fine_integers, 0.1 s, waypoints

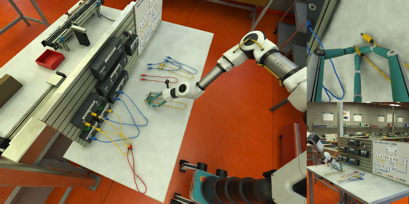R 645 -343 17, 72 6 -69, -69 -5 -72, 10, tips 0 -13 198, 10 4 197, -10 4 198. Base. Camera 471 135 899, 14 -47 -87, -95 -32 2
64545,-34309,1714,-17983,16759,-7070,1006,0,-1296,19784,1000,433,19728,-951,431,19753,0,0,0

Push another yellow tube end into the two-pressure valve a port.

64629,-34304,1377,-17979,16769,-7077,2774,0,-1811,19978,1700,1033,20028,-1864,1096,19990,5,14,0
